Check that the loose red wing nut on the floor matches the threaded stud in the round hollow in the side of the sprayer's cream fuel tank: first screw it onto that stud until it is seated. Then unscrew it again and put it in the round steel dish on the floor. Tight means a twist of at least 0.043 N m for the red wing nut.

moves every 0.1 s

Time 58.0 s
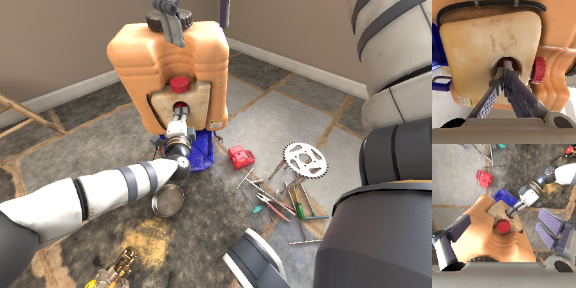C553 R487526341500600500430500428120e547499332 L464586350489508599484401506000e435544249

L501500499505495445500
L502498499506496444500e494528486
L502498500507495443500
L500498500507495443500
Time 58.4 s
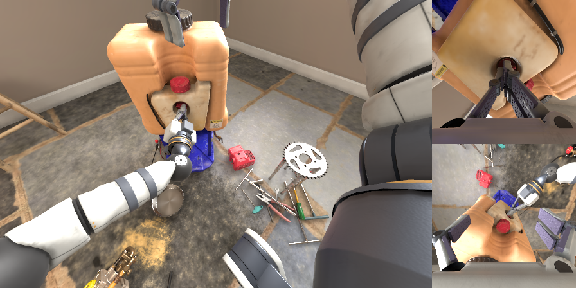C553 R487526341500600500430500428120e547499332 L465586350489509599419442496000e433555243

L501498500506495444500e503528485
L500498499506495443500
L500498500507495443500
L499497500507495444500
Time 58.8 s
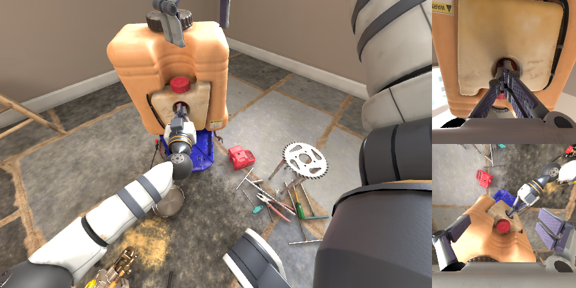C553 R487526341500600500430500428120e547499332 L465585350488509599403520487000e435566238

L499498500506495444500e513526486
L498498500506495443500
L498498500507495443500
L498498500507495444500
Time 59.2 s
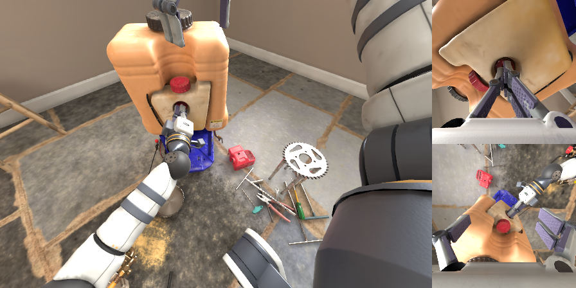C553 R487526341500600500430500428120e547499332 L464584351489510599448585486000e441576233

L498499500506495444500e526522488
L498500500506495447500
L498500502504496466500
L499500504502498490500
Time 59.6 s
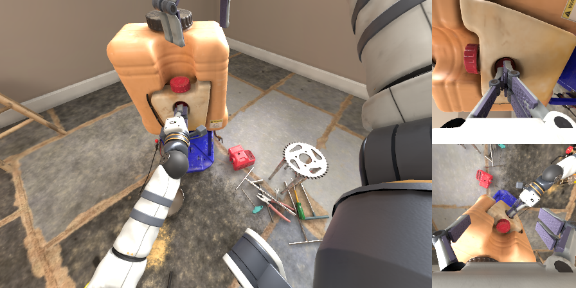C553 R487526341500600500430500428120e547499332 L463584351490510599515598492000e450582229

L501499503498502521500
L502500503496504544500
L502500503495505556500
L503501503494506559500e479478513
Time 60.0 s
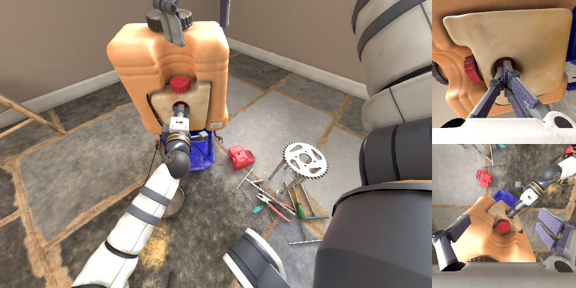C553 R487526341500600500430500428120e547499332 L464584351488509599469594488000e444578232

L502501503493506559500
L502502502493506559500
L501502502494506560500
L501503502494506559500e489474515
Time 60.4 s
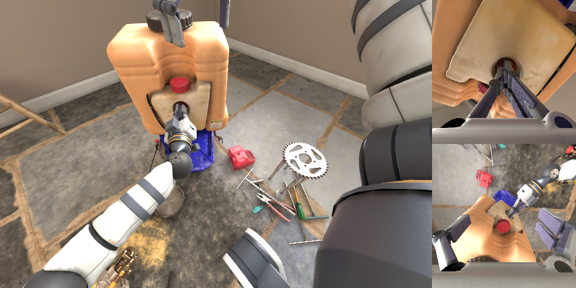C553 R487526341500600500430500428120e547499332 L465584351488508599410541486000e437569237

L500503502493505559500
L499503502493505559500
L498502502493505559500e496473515
L498502502494505559500
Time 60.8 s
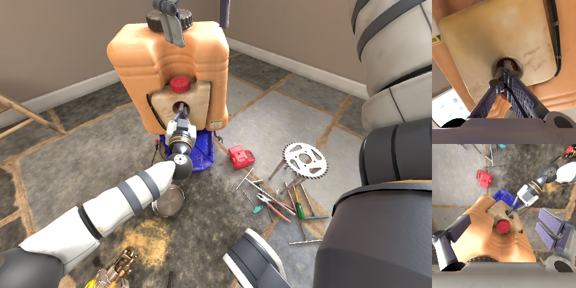C553 R487526341500600500430500428120e547499332 L465586351489508599408462493000e434558242

L498502502494505559500
L497501502494505560500
L496501502493505560500e506472514
L496500502494505556500e507475512
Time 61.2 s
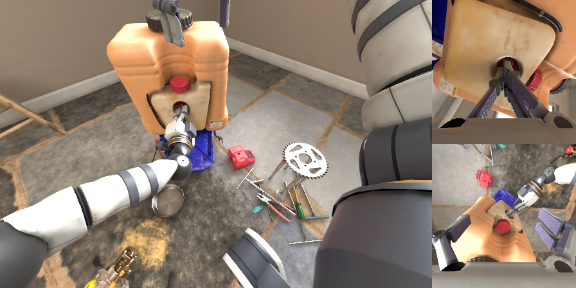C553 R487526341500600500430500428120e547499332 L464586351489508599464407504000e435547248

L497500500496503537500
L498499498
hold
L499499499500500501500
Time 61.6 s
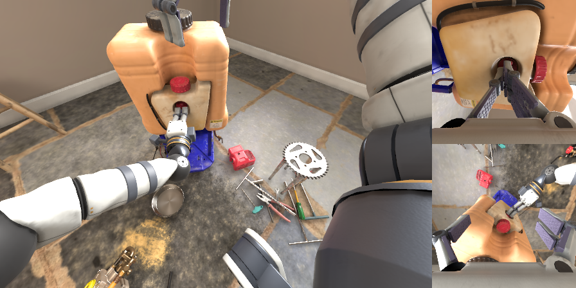C553 R487526341500600500430500428120e547499332 L464586350489508599495400508000e436543249

hold
hold
L500500500502498478500
L501500500505496455500
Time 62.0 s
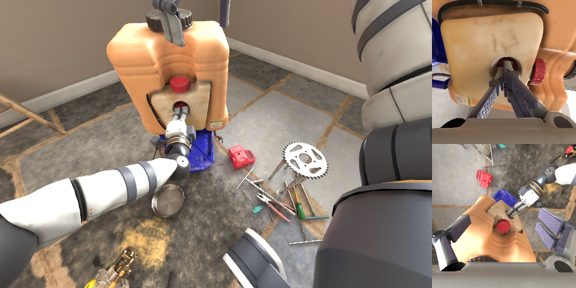C553 R487526341500600500430500428120e547499332 L464586350489508599477403506000e435544249

L502500499506495443500e492529486
L502499499506495443500
L501498499506495443500
L501498500506495443500e500529485
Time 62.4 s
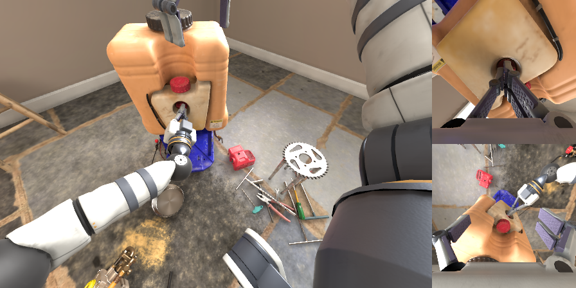C553 R487526341500600500430500428120e547499332 L465585350489509599413450495000e433554244

L501498500507495443500
L500498500507495443500
L500497500507495443500
L499497500506495443500e510527486
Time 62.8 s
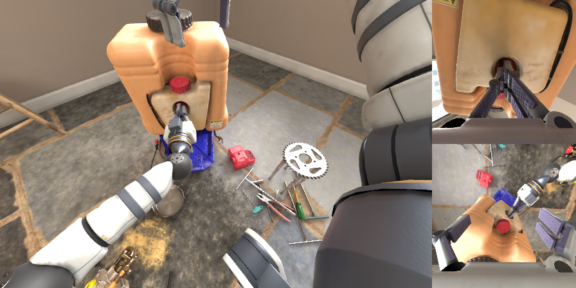C553 R487526341500600500430500428120e547499332 L465584350488509599405529486000e435565238

L499497500506495444500
L499498500507495443500
L499498500507495443500
L498499500506495443500e523523487
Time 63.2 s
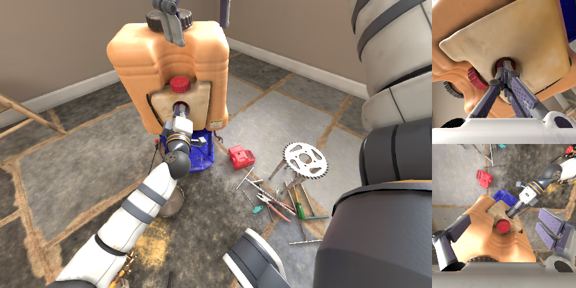C553 R487526341500600500430500428120e547499332 L464583351489510599457589486000e441575233

L497499500506495443500
L497500500506495447500
L498500502504496466500
L499500503502498490500
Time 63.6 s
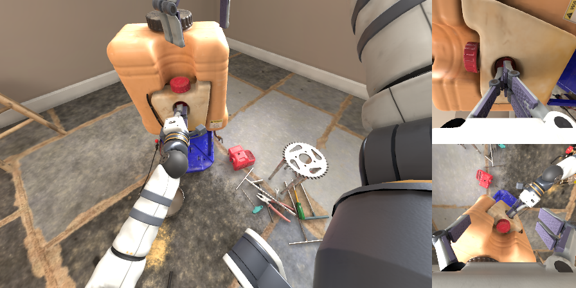C553 R487526341500600500430500428120e547499332 L463584351489510599517598492000e450582229

L502499503499502521500
L503500503496504544500
L503500503494505556500e477481512
L503501503494506559500
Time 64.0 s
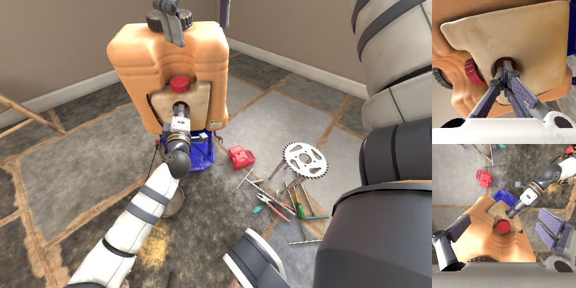C553 R487526341500600500430500428120e547499332 L464584351488509599460591487000e444578232

L502502502493506559500
L502502502493506559500e483474514
L501503502493506559500
L501503502494506559500
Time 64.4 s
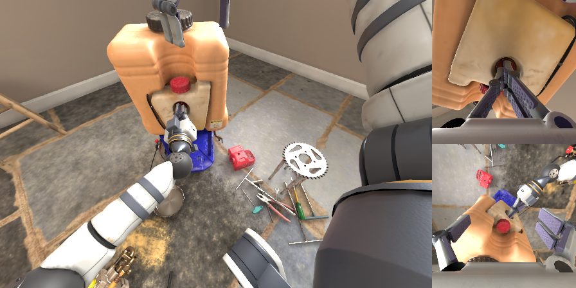C553 R487526341500600500430500428120e547499332 L465585351488509599406531486000e437569237

L500503502494506559500
L499503502493505559500e494473515
L498503502493505559500
L498503502493505560500
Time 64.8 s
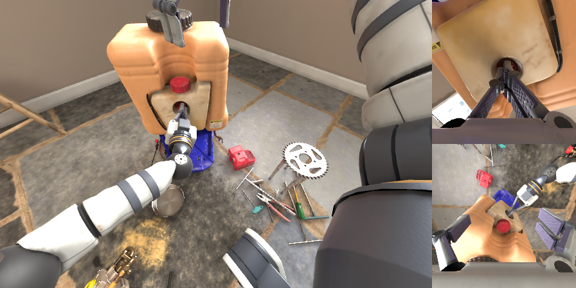C553 R487526341500600500430500428120e547499332 L465586351489508599412453494000e434558242

L497502502494505560500e501473513
L496501502494505559500
L495501502494505558500
L495500502494504555500
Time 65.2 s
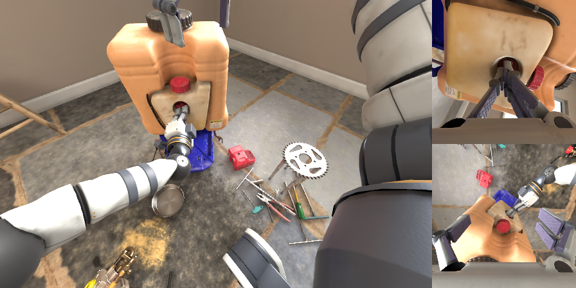C553 R487526341500600500430500428120e547499332 L464586351490508599473404505000e435547248

L496500500496502537500
L498499498
L499499498
hold
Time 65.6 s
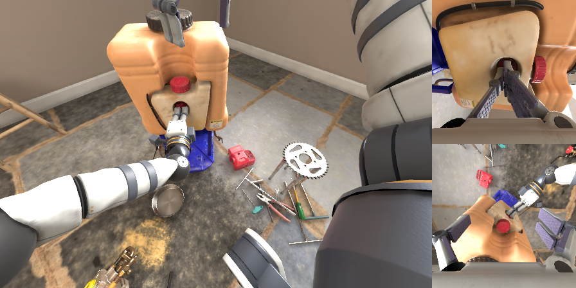C553 R487526341500600500430500428120e547499332 L463586350489508599496400507000e436542250

hold
L501500500502498478500e494513493
L503500500504496455500
L502500499506495444500
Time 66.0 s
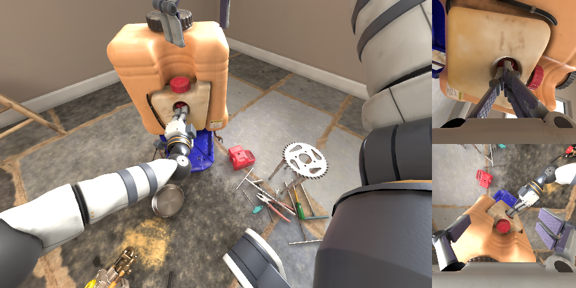C553 R487526341500600500430500428120e547499332 L464586351489509599458409503000e435547248

L502499499507495443500
L501498500507495442500e496529485
L502498500506495443500
L501498500506495443500
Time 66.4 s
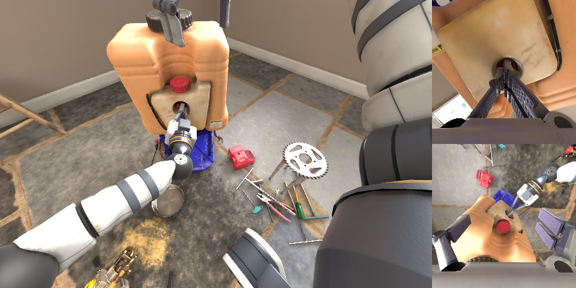C553 R487526341500600500430500428120e547499332 L465585350488509599406468492000e434557242

L500497500507495443500e504527485
L500497500507495443500
L499498499507495443500
L499498500507495443500e513527485
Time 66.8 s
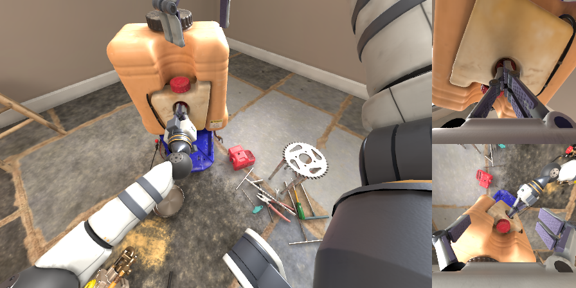C553 R487526341500600500430500428120e547499332 L465584350488509599413547485000e436567237

L498498500507495443500
L498498500506495443500e519525486
L498498500506495443500
L498499500506495443500
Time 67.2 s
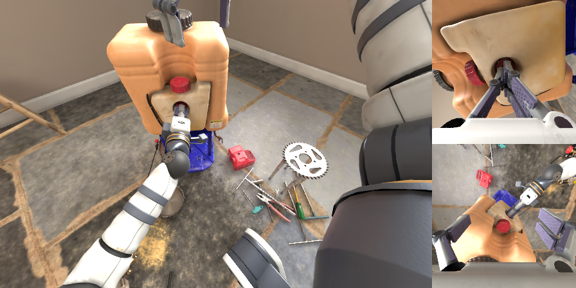C553 R487526341500600500430500428120e547499332 L464584351489510599477596487000e443577232

L497500500506495447500
L498500502504496466500
L499500504502498490500
L502499503499502521500e496495505
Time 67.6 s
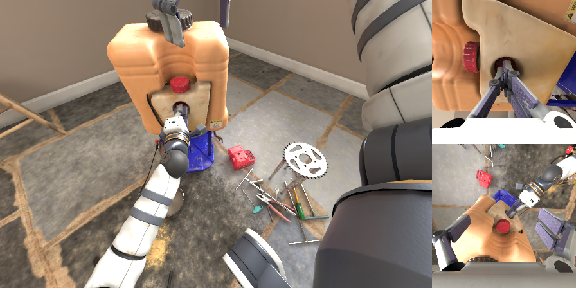C553 R487526341500600500430500428120e547499332 L463584351489510599514599492000e449582230

L503500503496504544500
L503500503494505556500
L504501503494506559500
L503502502494506559500e480476514
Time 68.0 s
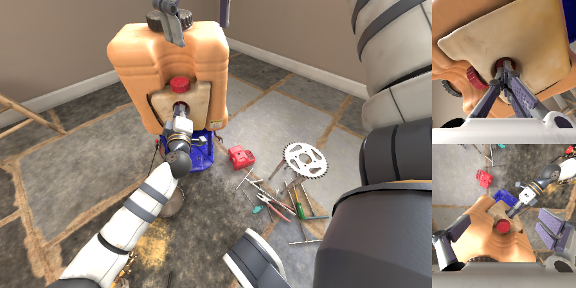C553 R487526341500600500430500428120e547499332 L464584351488509599441580486000e442575233

L502502502493506559500
L501503502493506559500e486475514
L500504502493506559500
L500504502493506559500
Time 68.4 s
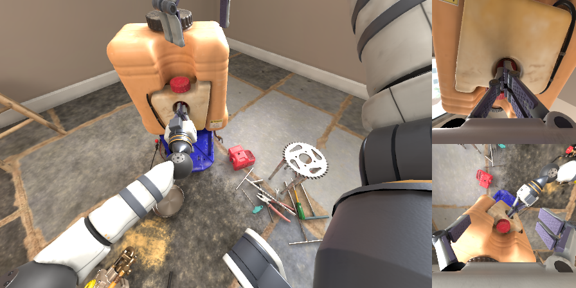C553 R487526341500600500430500428120e547499332 L465585351489508599401511488000e436566238

L499503502493505559500e494472514
L498503502494505559500
L498502502494505559500
L497502502493505559500
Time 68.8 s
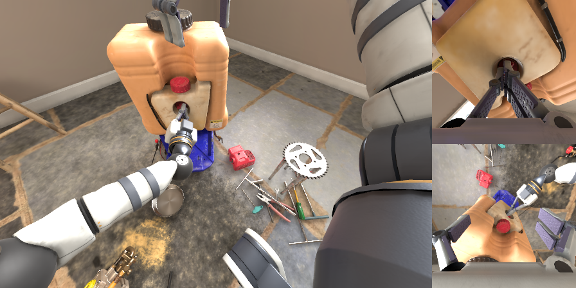C553 R487526341500600500430500428120e547499332 L465586351489507599423436496000e434555244

L495501502493505559500e503471514
L495501502494505560500e506474512
L495500502494504555500e508476511
L496500502496502537500
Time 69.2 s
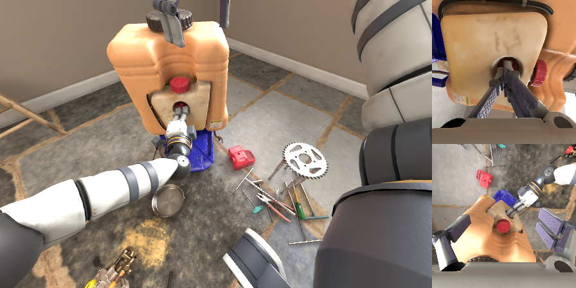C553 R487526341500600500430500428120e547499332 L464587351490508599489401507000e436545249

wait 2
L498499502500500501500
hold
L498499501
L498499499499500501500
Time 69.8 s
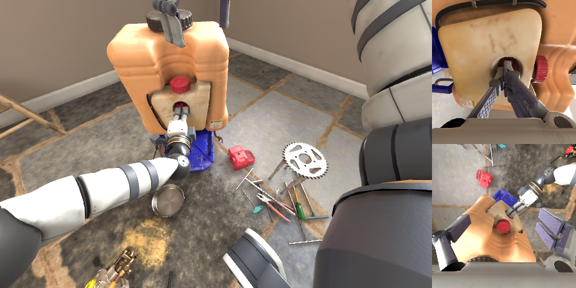C553 R487526341500600500430500428120e547499332 L464587351490508599496400508000e437543250

L499499498500499488500
L501499498502496465500
L502499499505494447500
L502499499506494441500e492531486
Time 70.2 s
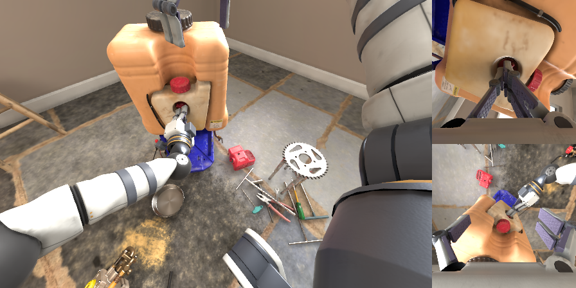C553 R487526341500600500430500428120e547499332 L464586351489510599446416502000e434547247

L502499499507494439500
L501498499507494440500
L501497500507494439500e502531485
L500497500506494440500
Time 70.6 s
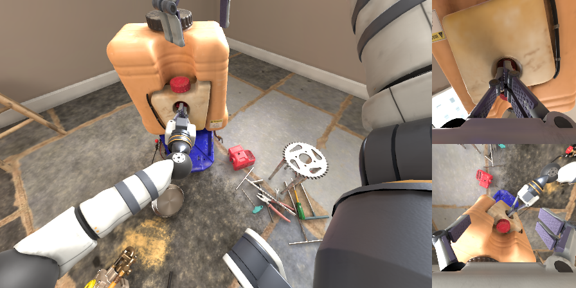C553 R487526341500600500430500428120e547499332 L465585351489511599401486490000e433559241

L500497500507493440500
L499497500507493440500e512530484
L499498500507494440500
L498498500507494440500
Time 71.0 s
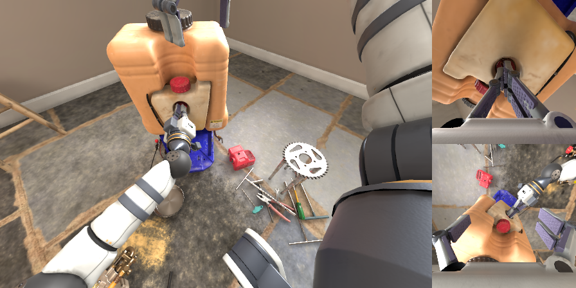C553 R487526341500600500430500428120e547499332 L464584351489511599426566484000e438571236

L498499500507493440500e521526486
L498499500507493440500
L498499501505495453500
L499499503503497475500
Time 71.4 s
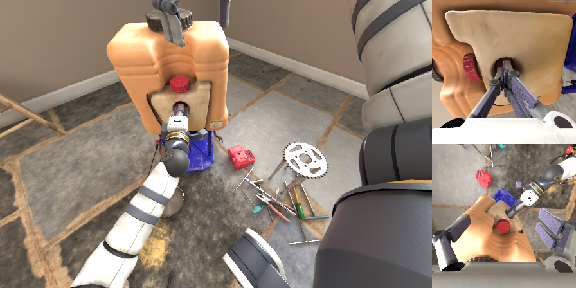C553 R487526341500600500430500428120e547499332 L464583351489512599491599487000e445579231

L500500504500500506500
L502501502497504536500e490489507
L502501502495506555500
L503502502494507561500
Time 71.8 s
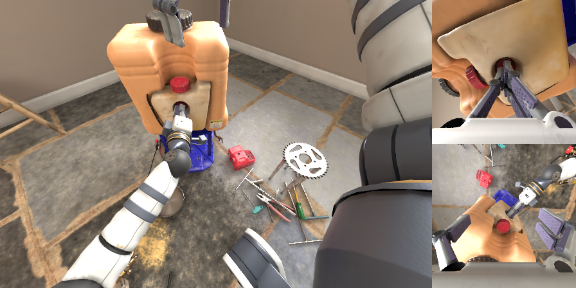C553 R487526341500600500430500428120e547499332 L464584351488510599445582485000e443576233

L502502502493507562500
L502503502493507562500e484472515
L500504502493507563500
L500504502492507562500
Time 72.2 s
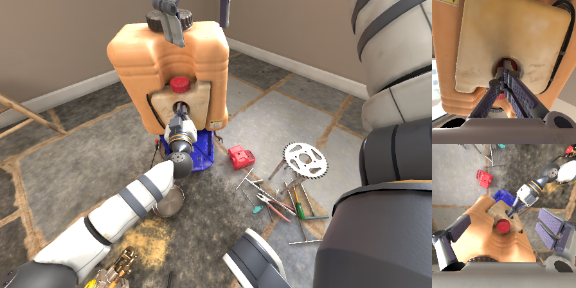C553 R487526341500600500430500428120e547499332 L465585351488509599401510488000e436566239

L499503502492507562500e493469516
L498503502493506562500
L497502502493506563500
L497502502493506562500e502469515
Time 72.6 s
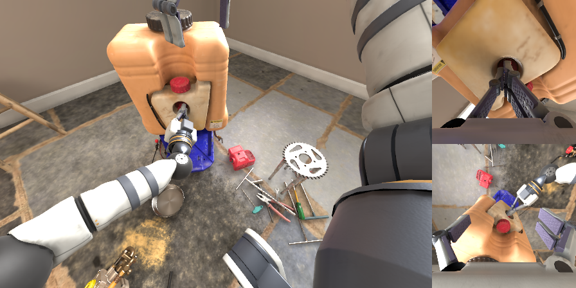C553 R487526341500600500430500428120e547499332 L465586351489509599427432498000e434554245

L496501502493506562500
L495501502493506562500
L495500501495505550500
L497500499497502527500e503488504
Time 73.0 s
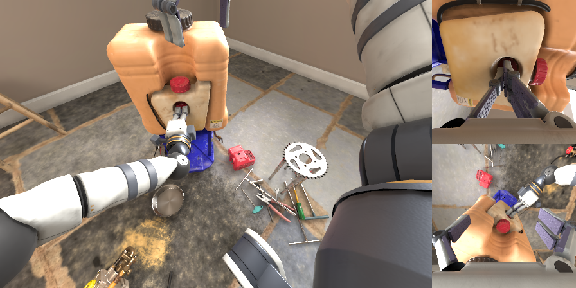C553 R487526341500600500430500428120e547499332 L464586351490509599492401508000e437542250

L499500498
L499500498499500502500
hold
hold
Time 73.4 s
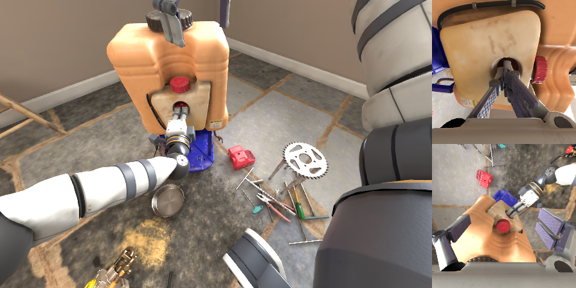C553 R487526341500600500430500428120e547499332 L463586351490510599496401510000e436541250

hold
L501500500502497478500
L502499500503495455500
L502499499504494443500e490527487
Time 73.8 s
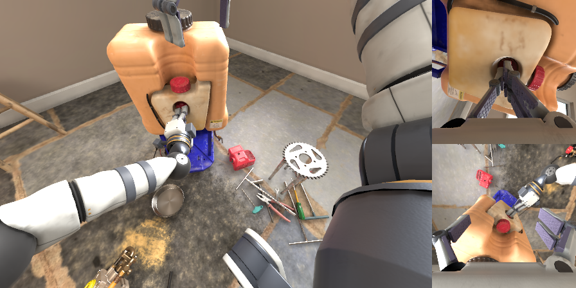C553 R487526341500600500430500428120e547499332 L464586351489512599457410506000e435545248

L502498499506493443500
L502498499506493443500
L501498500506493443500
L501498500507493443500e502531485
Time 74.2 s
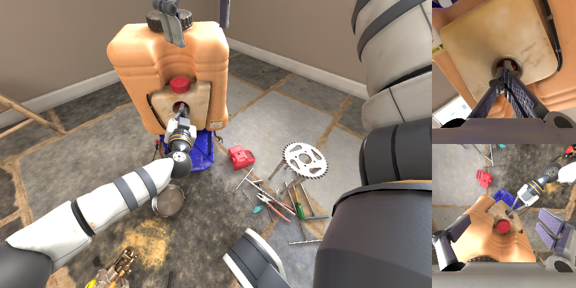C553 R487526341500600500430500428120e547499332 L465585351489513599405470493000e433556243

L500498500507493444500
L500498500507493444500e509531485
L499497500506493444500
L499498500506493444500
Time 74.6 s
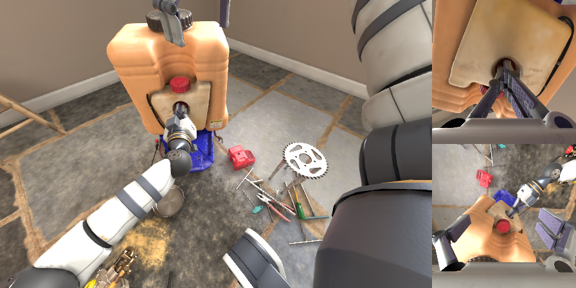C553 R487526341500600500430500428120e547499332 L465584351488513598414548483000e436567237

L498498500507493444500e517527486
L499498500507493444500
L498499500507493443500
L498499500507493443500e527522488
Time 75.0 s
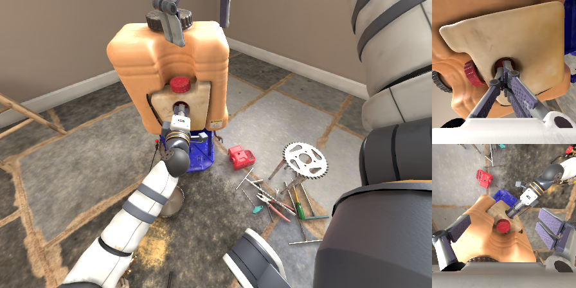C553 R487526341500600500430500428120e547499332 L464583351489513599477596485000e443577232

L497500501506493447500
L498500502504496466500
L500500504502499490500
L501500503498502521500
